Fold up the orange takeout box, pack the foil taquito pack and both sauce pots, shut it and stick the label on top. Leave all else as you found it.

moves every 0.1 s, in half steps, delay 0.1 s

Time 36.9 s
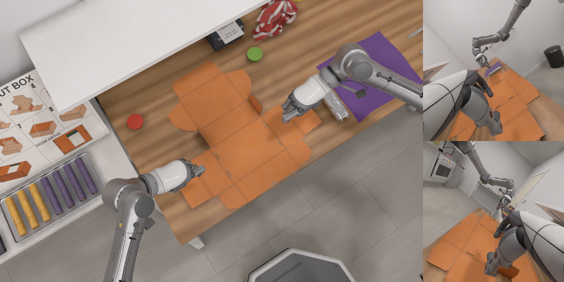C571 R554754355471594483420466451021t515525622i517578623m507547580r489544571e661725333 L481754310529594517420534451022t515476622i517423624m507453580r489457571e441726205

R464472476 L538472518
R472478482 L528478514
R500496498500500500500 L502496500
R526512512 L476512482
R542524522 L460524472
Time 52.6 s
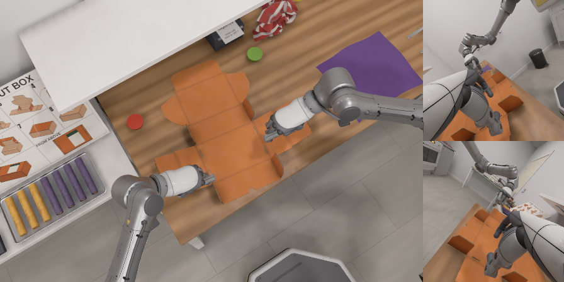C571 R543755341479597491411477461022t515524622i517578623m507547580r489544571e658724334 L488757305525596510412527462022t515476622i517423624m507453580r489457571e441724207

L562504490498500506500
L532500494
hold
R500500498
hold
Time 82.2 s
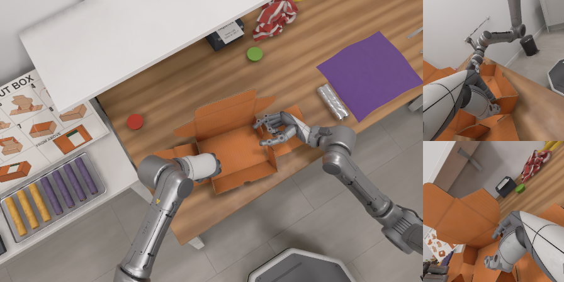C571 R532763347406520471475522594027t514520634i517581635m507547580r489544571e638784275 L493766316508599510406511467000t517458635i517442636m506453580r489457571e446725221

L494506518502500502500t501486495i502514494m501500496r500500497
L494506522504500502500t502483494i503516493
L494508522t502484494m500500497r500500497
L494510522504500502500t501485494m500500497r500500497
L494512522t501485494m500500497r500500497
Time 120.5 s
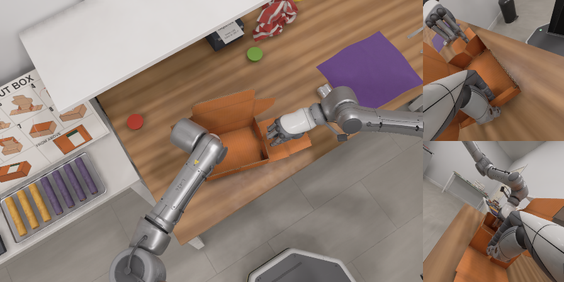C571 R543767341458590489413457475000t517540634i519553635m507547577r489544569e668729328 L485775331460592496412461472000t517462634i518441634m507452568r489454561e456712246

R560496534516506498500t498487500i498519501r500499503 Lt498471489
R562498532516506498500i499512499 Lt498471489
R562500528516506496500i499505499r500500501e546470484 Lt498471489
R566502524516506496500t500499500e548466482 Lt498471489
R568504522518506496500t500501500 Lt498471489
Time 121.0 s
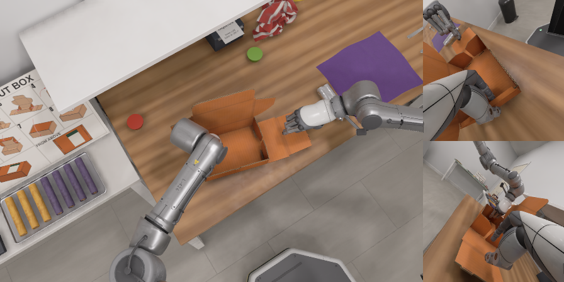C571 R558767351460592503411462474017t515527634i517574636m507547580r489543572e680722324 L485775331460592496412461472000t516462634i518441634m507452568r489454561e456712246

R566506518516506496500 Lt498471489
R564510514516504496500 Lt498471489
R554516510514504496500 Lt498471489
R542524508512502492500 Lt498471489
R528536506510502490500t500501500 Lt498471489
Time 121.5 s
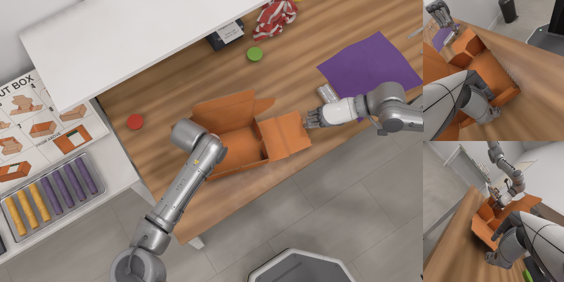C571 R575769356463591518409469474016t515528634i516574636m507547580r489543572e693714318 L485775331460592496412461472000t516462634i518441634m507452568r489454561e456712246

R514542502508502488500 Lt498471489
R500534498504502490500 Lt498471489
R488518494502500494500 Lt498471489
R482506492 Lt498471489
R478500490 Lt498471489
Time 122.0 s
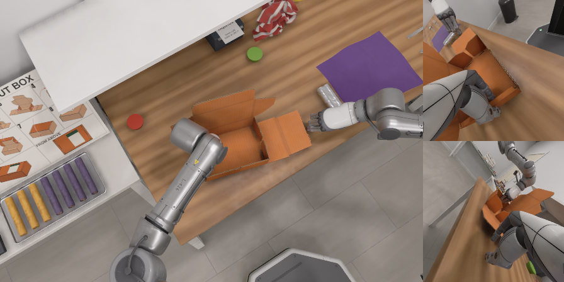C571 R578778357471593523406477473015t515529634i516574636m507547580r489543572e692717317 L485775331460592496412461472000t516462634i518441634m507452568r489454561e456712246

R482494492498500510500 Lt498471489
R486490494494500522500 Lt498471489
R492486496490500530500i499506500 Lt498471489
R492482496490500532500i499507500 Lt498471489
R490480496490500534500 Lt498471489
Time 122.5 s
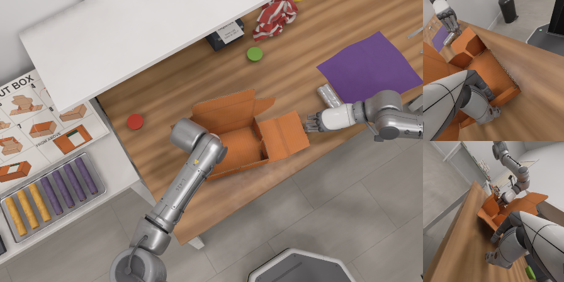C571 R574776356457588519411462474013t515529634i516570635m507547580r489543572e693721315 L485775331460592496412461472000t516462634i518441633m507452568r489454561e456712246

R488478494490500534500 Lt498471489
R486478494492500532500i499504501 Lt498471489
R484476494492500530500i500503501 Lt498471489
R482474494494500522500 Lt498471489
R480470492i500499500e490506504 Lt498471489
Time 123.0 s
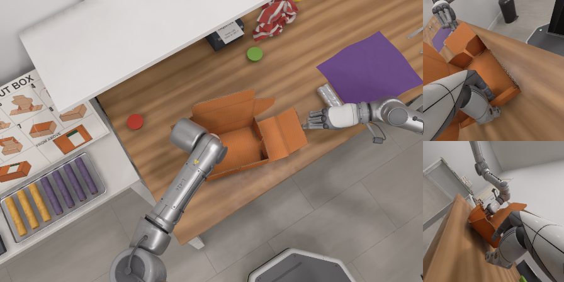C571 R570771355436576513424440478016t515529634i516575636m507547580r489543572e693734308 L485775331460592496412461472000t516462634i518441634m507452568r489454561e456712246

R476468492e492482520 Lt498471489
R476470490e492478522 Lt498471489
R482480492i500499500e494488516 Lt498471489
R492488496 Lt498471489
Ri500499499 Lt498471489
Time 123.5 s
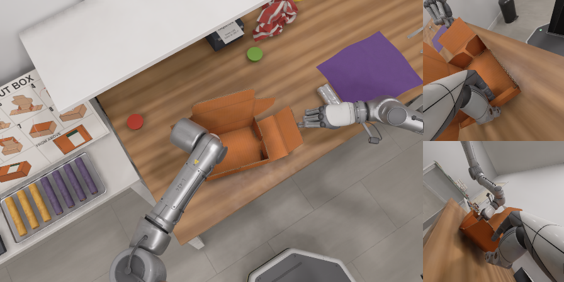C571 R565764353433573512426436479015t515529634i516574636m507547580r489543572e691732311 L485775331460592496412461472000t516462634i518441633m507452568r489454561e456712246

Lt498471489
Rt500499500i500501500 Lt498471489
R494498498498496500500t499495500i500506500 Lt498471489
R486494496494492498500t499492500i500511501 Lt498471489
R478492496492488498500t499490500i500514500 Lt498471489
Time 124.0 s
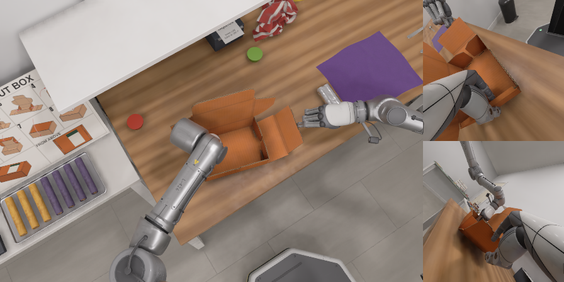C571 R565764353433573512426436478016t515528634i516573635m507547580r489543572e691732311 L485775331460592496412461472000t516462634i518441634m507452568r489454561e456712246

R474490496492486500500i500513500 Lt498471489
R466486494490486502500 Lt498471489
R454480488490486502500t500499500i500504500 Lt498471489
R446480484492490502500i500501500 Lt498471489
R442482482496494504500i500499500e458502528 Lt498471489
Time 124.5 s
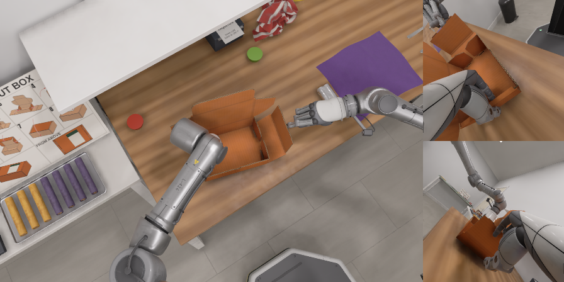C571 R557761352432573498430433475033t513518634i516588635m507547580r489543572e682736316 L485775331460592496413461472000t516462634i518441633m507452568r489454561e456712246

R442484482i500498500e462498526 Lt498471489
R442486482i500497500 Lt498471489
R444490482i500497500 Lt498471489
R446496482 Lt498471489
R452502484502502496500 Lt498471489
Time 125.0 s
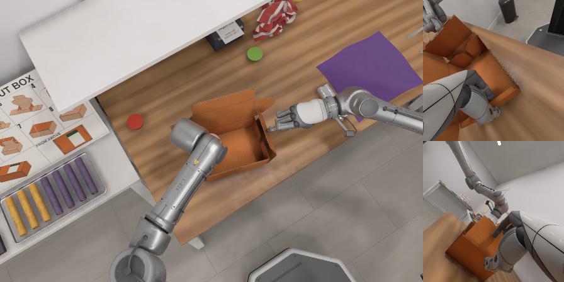C571 R543757348431572494431432475031t513518634i516585635m507547580r489543572e673735322 L485775331460592496412461472000t516462634i518441634m507452568r489454561e456712246

R456506486504502490500i500499501 Lt498471489
R458510486508500482500 Lt498471489
R460514486510500474500e460430550 Lt498471489
R468516488510500466500 Lt498471489
R476518490508500462500 Lt498471489
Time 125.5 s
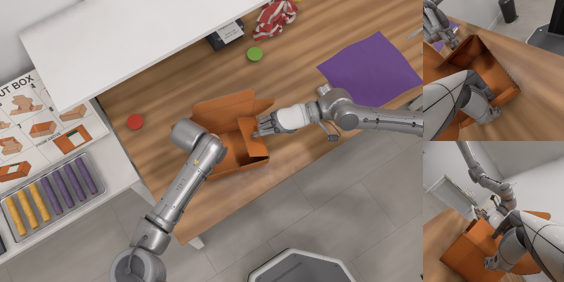C571 R532760345439580498424441472030t513518634i516581636m507547580r489543572e664727331 L485775331460592496413461472000t516462634i518441634m507452568r489454561e456712246

R482520492506502462500i500502500 Lt498471489
R486520494506502464500 Lt498471489
R490518494508504466500 Lt498471489
R494518494510504470500i500501500 Lt498471489
R496516496510506472500 Lt498471489
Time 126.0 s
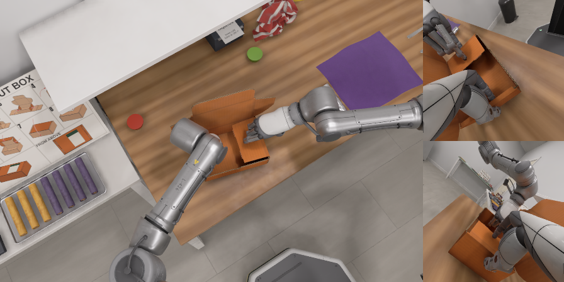C571 R528766343470595504408472471031t513518634i516584636m507547580r489543572e651716339 L485775331460592496412461472000t516462634i518441634m507452568r489454561e456712246

R498516498508506476500 Lt498471489
R500510498506504482500 Lt498471489
R502506498i500500499 Lt498471489
R500502498 Lt498471489
Lt498471489
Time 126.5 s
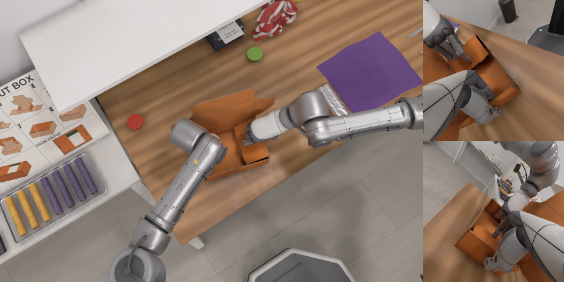C571 R528769343485598510405488473031t513518634i516585635m507547580r489543572e647716340 L485775331460592496412461472000t516462634i518441634m507452568r489454561e456712246

Ri500501500 Lt498471489
R500504498498500490500t500503500 Lt498471489
R498508500498500476500t501504500i500500501 Lt498471489
R494510498500500464500i500500501 Lt498471489
R494512498506500460500t500503500 Lt498471489
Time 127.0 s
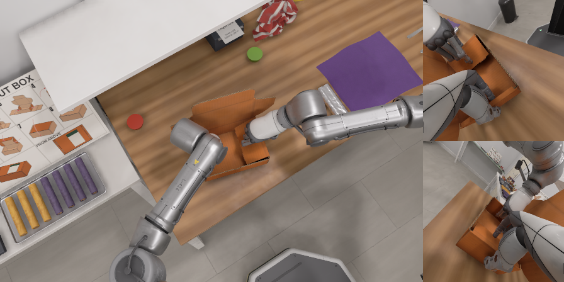C571 R529770343492599509404494473030t514520634i516586635m507547580r489543572e644714341 L485775331460592496413461472000t516462634i518441634m507452568r489454561e456712246

R496512496510500462500t500503500 Lt498471489
R498512498510500466500 Lt498471489
R498512498510500468500t500503500 Lt498471489
R500512498510500470500t500503500 Lt498471489
R502510498508500474500 Lt498471489
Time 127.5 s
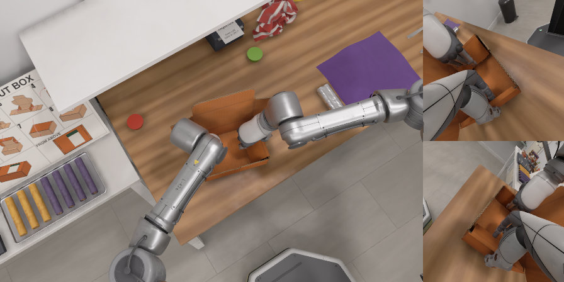C571 R529773343523596515407526473026t514524634i516586636m507547580r489543572e627708344 L485775331460592496412461472000t516462634i518441634m507452568r489454561e456712246

R502508498506498480500t500506499i501492499r500500499 Lt498471489
R504506500504500488500t500506499i501491499m500500498r500501498 Lt498471489
R504502500t500508498i501490499m500500497r500500497 Lt498471489
Rt500510498i501491499m500500497r500500497 Lt498471489
R504502498t500510498i501491499m500500497r500501497 Lt498471489
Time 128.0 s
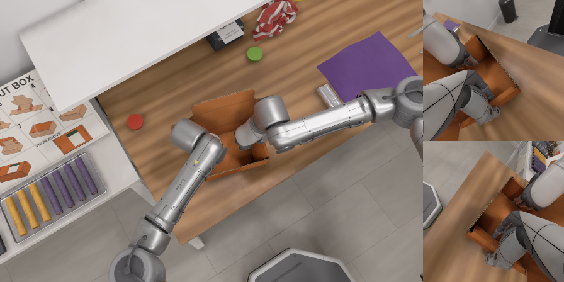C571 R530775344537591520412541475020t515527633i516580635m507547578r489544570e620706344 L485775331460592496412461472000t516462634i518441634m507452568r489454561e456712246

Rt500510499i501491499r500501498 Lt498471489
Rt500511498i501490498m500500498r500501498 Lt498471489
Rt500512498i501488498 Lt498471489
Rt500513497i501487497m500500499 Lt498471489
Rt500514497i501486497m500501499r500500499 Lt498471489
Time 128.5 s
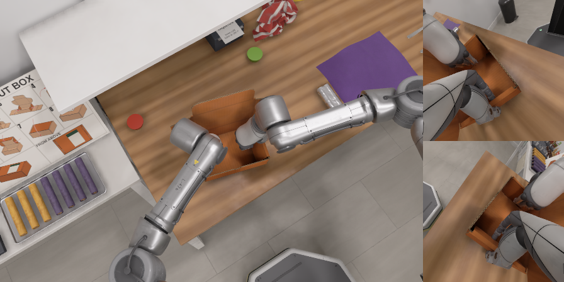C571 R531775344536591520412540475014t515531633i516577635m507547575r489545566e621706344 L485775331460592496412461472000t516462634i518441634m507452568r489454561e456712246

R500504498500500496500t500514496i502485497m500501499 Lt498471489
R498506498502500492500t500515496i502484497m500500499r500500499 Lt498471489
R500508498504500490500t500516495i502483496m500500499 Lt498471489
R500510498504500490500t500518495r500500499 Lt498471489
R500510498t501519495i503483496m500500499 Lt498471489
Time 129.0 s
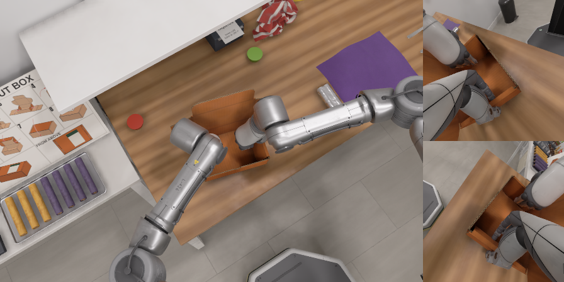C571 R531775344539590520413543475013t516532632i516575635m507547573r489545565e619705344 L485775331460592496412461472000t516462634i518441634m507452568r489454561e456712246

Rt500519495i503483496m500500499 Lt498471489
R500508496t500520494i502484495m500500499r500501499 Lt498471489
Rt500521494i502484495m500500499 Lt498471489
Rt500521493i502485495r500501499 Lt498471489
Rt500522493i502485495m500501499r500500499 Lt498471489
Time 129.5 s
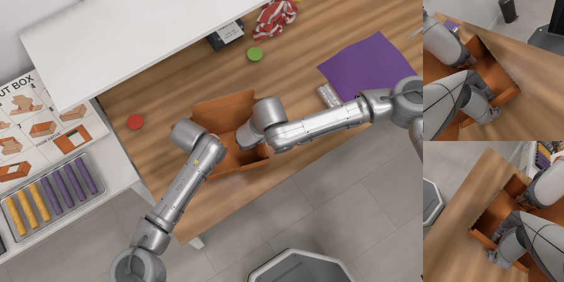C571 R531776344540589521414544475007t516535632i517569633m507547572r489545564e618706344 L485775331460592496412461472000t516462634i518441633m507452568r489454561e456712246

Rt500522493i502485495m500501499 Lt498471489
Rt500522492i502485495r500500499 Lt498471489
Rt501523492i503485495m500500499 Lt498471489
Rt501524491i503485494 Lt498470489
Rt500524490m500500499r500501499 Lt498470489
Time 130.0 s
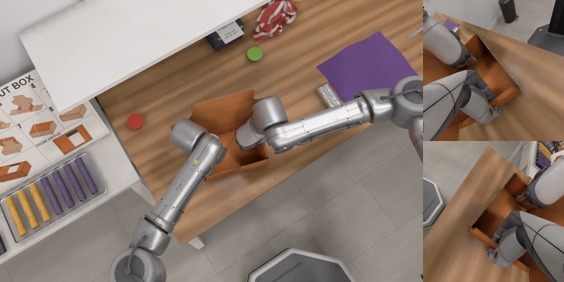C571 R531776344540589521414545475003t517537631i518565633m507548570r489546562e618706344 L485775331460592496412461472000t516462634i518441633m507452568r489454561e456712246

Rt501529488i502483493 Lt498470488
Rt501530488i502483493m500500499 Lt498470488
R496500496498500504500t502530488i503482493r500500499 Lt498470488
R498494496496500510500t501528489 Lt498470488
R502488498494500518500t501529487m500501499 Lt498470489
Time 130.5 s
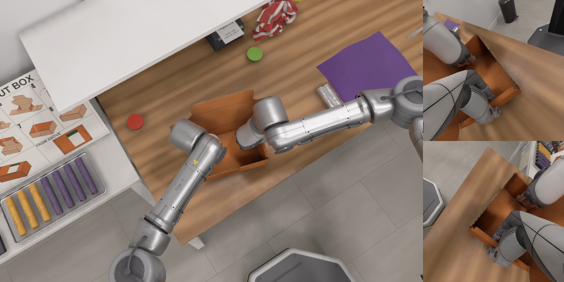C571 R532776344539590520413543475000t517540631i518562632m507548569r489547561e620706344 L485775331460592496412461472000t516463634i518441633m507452568r489454561e456712246

R502484498494500524500t501528487i503480491 Lt498470489
R504480498494500528500t501528487e552506500 Lt498470488
R504478498494500528500t501529486e552506498 Lt498470488
R506482500492500530500t501530485i502483492e552510496 Lt498470489
R506486500490500534500t502532484i502486493m500498499e556520492 Lt498471489
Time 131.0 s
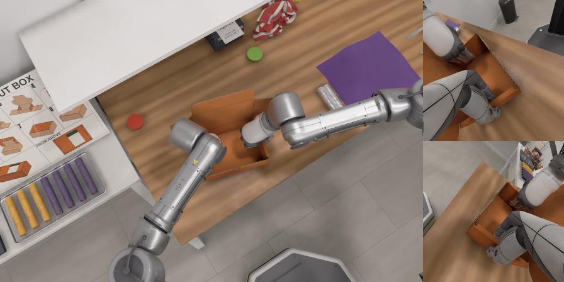C571 R532774344521597515407524473000t517539633i519559632m507551570r489546561e631708344 L485775331460592496412461472000t516462633i518441633m507452568r489454561e456712246

R506490500490500536500t502533484m500498499 Lt498471489
R508494502490500538500t502532485i502489495m500498500 Lt498470489
R508496504490502538500t503533484m500498500 Lt498471489
R510500502490502536500t503535483i501491496m500497500 Lt498471489
R508502500492502526500t504537482i502492496m500497500 Lt498471489
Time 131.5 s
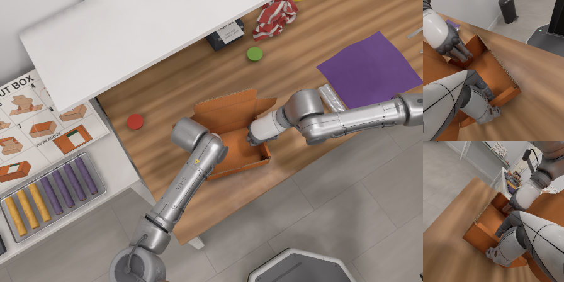C571 R532774344494600507404497472004t516535634i519555630m507555573r489546561e645714341 L486774331460592496412461472000t517462634i518441633m507452568r489454561e456711247

R506506500t504538482m500497500 Lt498471489
R504508500t504538482i502493497 Lt498471489
Rt504537483 Lt498471489
Rt504538481 Lt498471489
Rt504539481i500493496 Lt498471489
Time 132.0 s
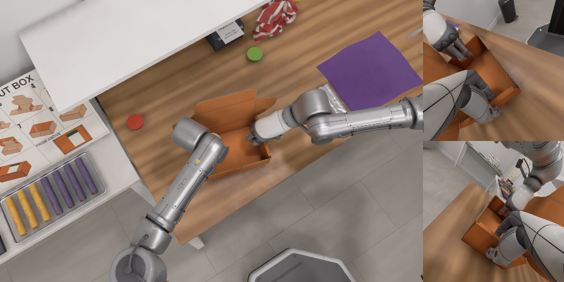C571 R532774344485599505405487472005t516534634i520555631m506557575r489546561e649716340 L486774331460591496413460472000t517462634i518441634m507452568r489454561e456711247

Rt504534485i500494497 Lt498471489
R504508500t503527489i499502500 Lt498471489
R504510500t502521492i499508502 Lt498471489
Rt501517494i498511503 Lt498471489
R504512500t501513496i499504501 Lt498471489
R504514500t501512497i500501500 Lt498471489
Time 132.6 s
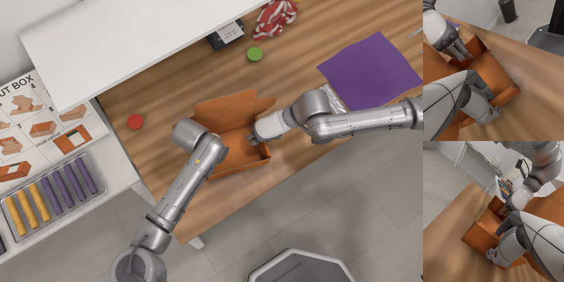C571 R532774344485599505405487472011t516533634i518564633m506557575r489546561e649716340 L486774331460591496413460472000t517462634i518441634m507452568r489454561e456712247

Rt501511497i500501500 Lt498471489
R506514500t501510498 Lt498471489
Rt501510498i499503501 Lt498471489
Rt501510498 Lt498471489
R500500500500500500500t501510498 L500500500500500500500t498471489
Rt501510497 Lt498471489
Rt501510497 Lt498471488
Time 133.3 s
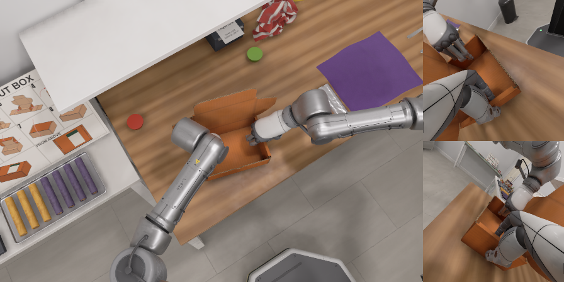C571 R531773344485599506405487472013t515531635i517565633m506555575r489546561e649716340 L486774332462592497412463472000t516462634i518442633m507452568r489454561e456712246

Rt501511497 Lt498470488
Rt501511497i500501500 L500500496t498470488
Rt501510498 Lt498470488
R506506498498500504500t501510498 L496504496496500510500t497477492i505527485m500499499
R512514500498500506500t501510498i500502501m500497499 L494508494494500518500t497482495i504521490
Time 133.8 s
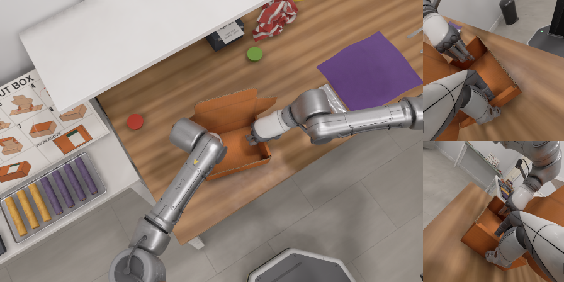C571 R531773344485599505405487472013t515531634i517566633m506555575r489546561e649716340 L486774331462592497412463472000t516462634i518442633m507452568r489454561e456712246

R514518500498502506500t501510498 L492508492494500518500t498486496i503517493
Rt501509498r500500501 Lt498489497i503514494
Rt501509498 Lt498490498i502512496
Rt501509498 L490510496498498508500t499492498i501511496
Rt501509498 L492508496t499493498i501510497
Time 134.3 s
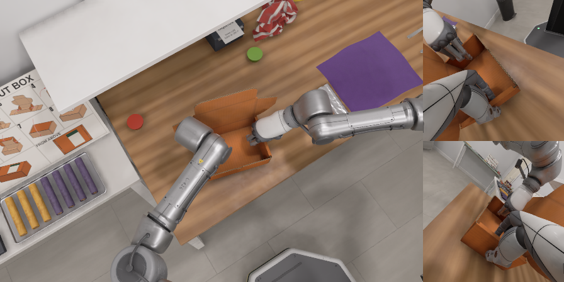C571 R532774344483598505405485472014t515532634i517568634m506557575r489546561e650717339 L486774331456590496414457473002t516463634i518438634m507451567r489454561e457711248

Rt501509498m500495500 Lt499493498i501510497
Rt501508498 Lt499493499i501509498
Rt501508498 Lt499494499
Rt501508498 Lt499493499m500500501
Rt501509498 Lt499493498i501509498
Rt501509498 Lt499493498
Rt501509498 Lt499493498i501508498m500501501
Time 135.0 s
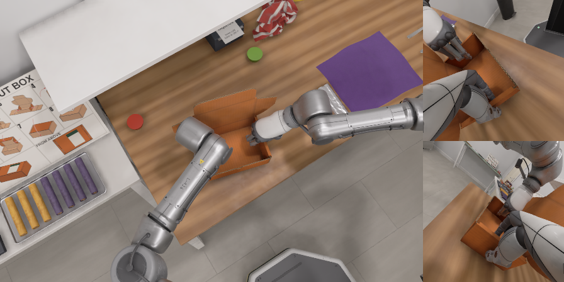C571 R532774344483598505405485472014t515531634i517568634m506556575r489546561e650717339 L486774331455589495415456473004t516464634i517437635m507451568r489454561e457711248

Rt501508498 Lt499493499
Rt501508498 Lt499493499r500500501
Rt501508498 Lt499493499
Rt501509498 Lt499493498
Rt501509498 Lt499492498
Rt501509498 Lt499493498
Rt501509498 Lt499493498m500500501
Rt501509498 Lt499493498
Rt501508498 Lt499493498
Rt501508498 Lt499493499
Rt501509498 Lt499494499
Rt501509498 Lt499493499
Rt501509498 Lt499493498
Rt501508498 Lt499493498
Rt501508498 Lt499493498
Rt501509498 Lt499493498
Rt501509498 Lt499493498
Rt501509498 Lt499493499
Rt501508498 Lt499494499
Rt501508498 Lt499493499
Rt501509498 Lt499493498
Rt501509498 Lt499493498
Rt501509498 Lt499493498
Rt501509498 Lt499493498
Rt501508498 Lt499493499
Rt501508498 Lt499493499
Rt501509498 Lt499493499
Rt501509498 Lt499493498
Rt501509498 Lt499492498
Rt501509498 Lt499493498
Rt501509498 Lt499493498
Rt501509498 Lt499493498
Rt501509498 Lt499493498
Rt501508498 Lt499493499
Rt501508498 Lt499494499
Rt501509498 Lt499493499
Rt501509498 Lt499493498
Rt501509498 Lt499493498
Rt501509498 Lt499493498
Rt501509498 Lt499493498
Rt501509498 Lt499493498
Rt501509498 Lt499493499
Rt501509498 Lt499494499
Rt501508498 Lt499493499
Rt501509498 Lt499493498
Rt501509498 Lt499493498
Rt501509498 Lt499493498
Rt501509498 Lt499493498
Rt501509498 Lt499493498
Rt501509498 Lt499493499
Rt501509498 Lt499494499
Rt501509498 Lt499493499
Rt501509498 Lt499493498
Rt501509498 Lt499493498
Rt501509498 Lt499493498
Rt501509498 Lt499493498
Rt501509498 Lt499493498
Rt501509498 Lt499493499
Rt501509498 Lt499494499
Rt501509498 Lt499493499
Rt501509498 Lt499493498
Rt501509498 Lt499493498
Rt501509498 Lt499493498
Rt501509498 Lt499493498
Rt501509498 Lt499493498
Rt501509498 Lt499493499
Rt501509498 Lt499494499
Rt501508499i500501500m500497501r500499501 Lt499496499i501505499
R512508500t499499500i499507501r500498503 L494500498t500498499i500501500
R510504500t498487500i499516501m501494505r500499506 L494496498t500499499i500499500
R508504500t497481500i499520501m501493503r500499506 Lt500501500
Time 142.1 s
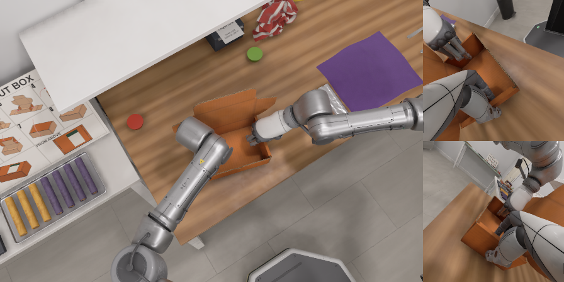C571 R532774344483598505405485472015t515532634i517570635m506557575r489545563e650717339 L486774331455589495415456473004t516464635i517435635m507452569r489454562e457711248

Rt497483499r500499506 Li500502499
R508508500498500502500m500495501r500499504 Lt500502500i500502499
R506498500m500495501 L496494496500502500500t499504500i500501499
R506470500t500499500m500495501r500500502 L498476496502504494500t499507500i500497499m500501503r500501504
R504440500m500494501 L498456496504504484500t498510500i500493499m500502505r500502506
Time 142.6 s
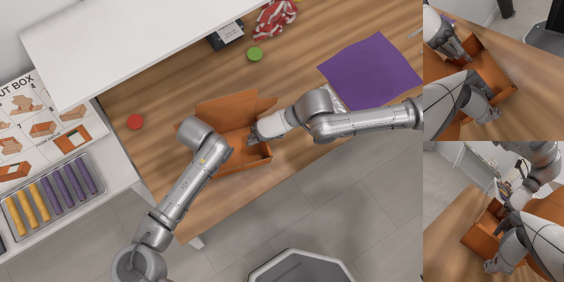C571 R533773344482598505405484472042t512512634i516589636m506552580r489544570e651716339 L486773331454589495415455473009t516466634i516429636m507452570r489454562e457710248

R502420498m500493500 L496440496508502476500t498511500i500488500m500502506r500502507
R500428494m500498500 L496436494510502470500t498511500i500488501m500502505r500501505
R500456494m500501500 L494440494510500466500t498511500i500489501m499499505r500501503
R502486496502496500500m500503500 L488450488508500470500t498510499i500492500r500500502
R510496500508484502500m500502500 L470462464506502478500m500498503
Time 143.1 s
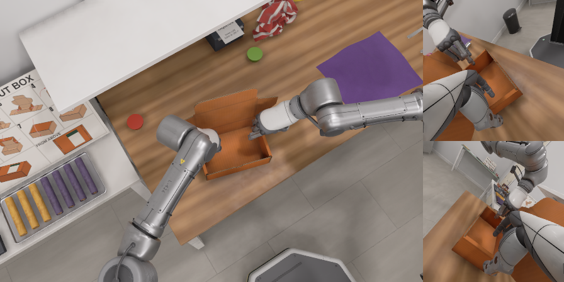C571 R533758344482598504405484472040t512512634i516590636m507546581r489544571e653708341 L486759330477597503406478472034t513483634i516413636m507454578r489457570e450707240

R520496502516474504500 L452470438504504490500r500500501
R526494500520468506500 L438474418t500501500m500500501e456484424
R532494502522466506500 L432478414e458478418
R542494510520466504500 L430482418498498502500
R556498522512470500500 L438488428496498502500
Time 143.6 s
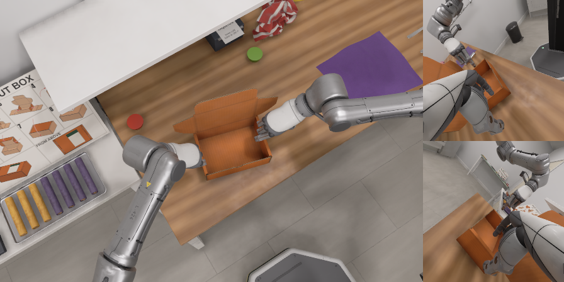C571 R538757345476596513414485451040t512512634i516590636m507547580r489544571e657705340 L474752316483598506405485474041t512488634i516410635m507453580r489457571e441704224

R574506540498482494500 L448490440496498502500
R588512553486494486500 L462492454496498502500
R592516559482502480500e516484496 L480494474
R592520559482506474500e510484498
R592520561480510472500e500486502
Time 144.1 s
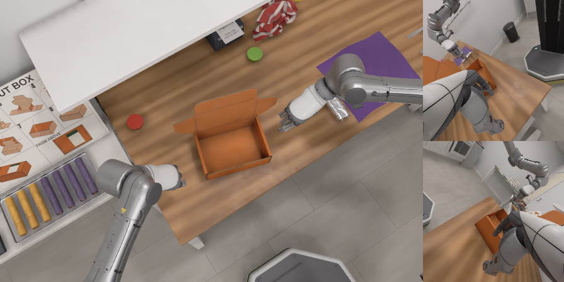C571 R559759357482598507421490440040t512512634i516590636m507547580r489544571e666700338 L462750302482598504405484472041t512488634i516410635m507453580r489457571e436701210

R592522561478514470500
R592522561480514470500
R588522559484514470500
R582518554486512472500
R574514550486512474500
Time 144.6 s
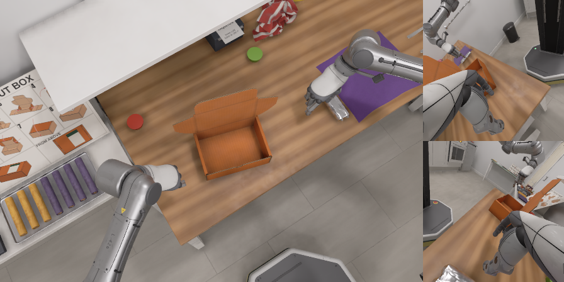C571 R580765371504600492414499449040t512512634i516590636m507547580r489544571e666699338 L462750302482598504405483472041t512488634i516410635m507453580r489457571e436701210

R562514542490510478500e474498510
R546512530492508482500
R526504514496504488500
hold
R502498498
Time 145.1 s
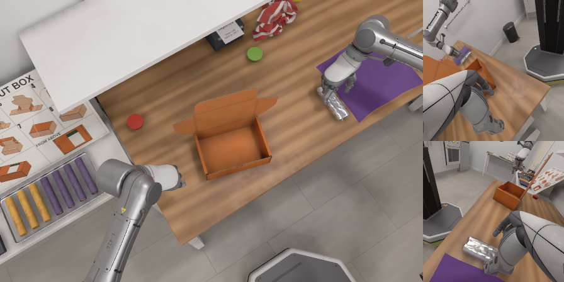C571 R595768380518597482411508455040t512512634i516590636m507547580r489544571e662699339 L462750302482598504405483472041t512488634i516410635m507453580r489457571e436701210

hold
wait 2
L500498496
L498498496
hold
hold
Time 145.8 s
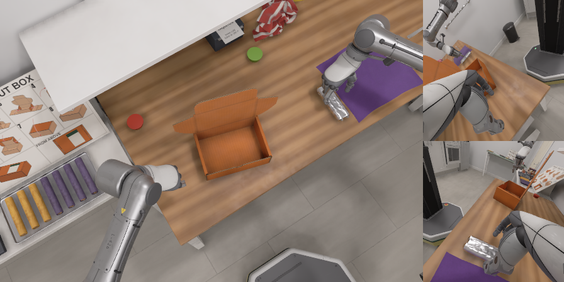C571 R595768380519597482411509455040t512512634i516590636m507547580r489544571e662698339 L462750302482598504405483472041t512488634i516410635m507453580r489457571e436701210

hold
R496514500502496498500
R492530502502492498500
R492540502
R496538500 L500500498
R500532498
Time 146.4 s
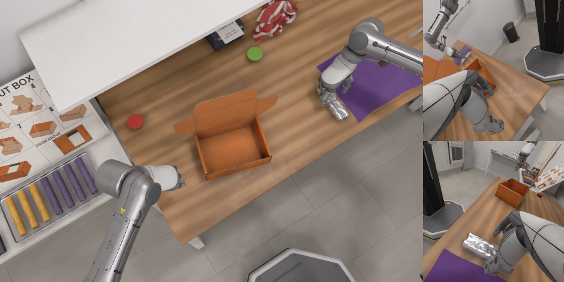C571 R594773381521596484413511452040t512512634i516590636m507547580r489544571e659702340 L462750302482598504405483472041t512488634i516410635m507453580r489457571e436701210

R502524498
R502514498
hold
hold
R500498496i500499500
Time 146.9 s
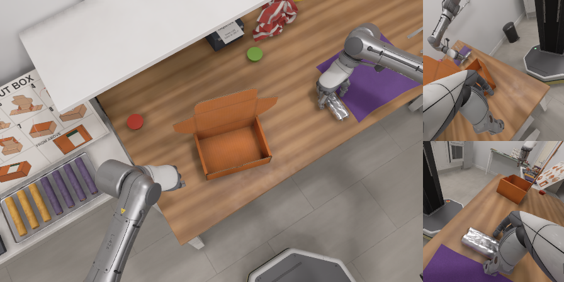C571 R594779381521597484413510452040t512512634i517589636m507547580r489544571e657705340 L462750302482598504405483472041t512488634i516410635m507453580r489457571e436701210

Rt501503500i500495500
hold
Ri500495500
Rt501502500i500495500
Ri499495500
Rt501502501i500495500
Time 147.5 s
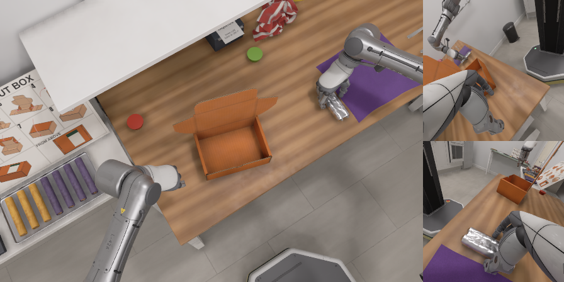C571 R594779381521596484413511452034t513515634i517583636m507547580r489544571e658705340 L462750302482598504405483472041t512488634i516410635m507453580r489457571e436701210

Rt501503501i500494500
Rt500504500i500494500
Rt501504500i500494500
Rt500501499i500497499
Rt500506499i500493498m500500498r500500499
